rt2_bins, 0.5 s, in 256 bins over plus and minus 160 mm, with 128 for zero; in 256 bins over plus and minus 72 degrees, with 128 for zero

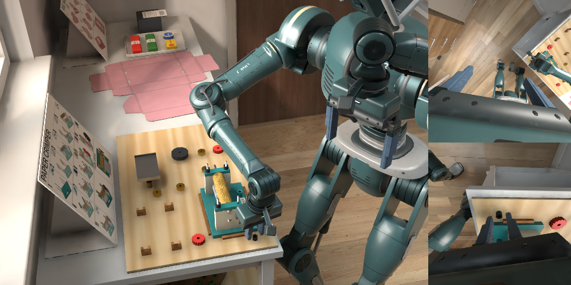R 384 -68 34, -6 -21 -98, 97 -26 0, 28. L 405 218 478, 0 0 -100, 0 -100 0, 110. Base. Camera 1103 657 1065, -51 -63 -58, -75 66 -4

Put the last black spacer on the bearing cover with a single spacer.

0 128 128 122 128 128 128 241 128 128 128 128 128 128 0 128 128 128
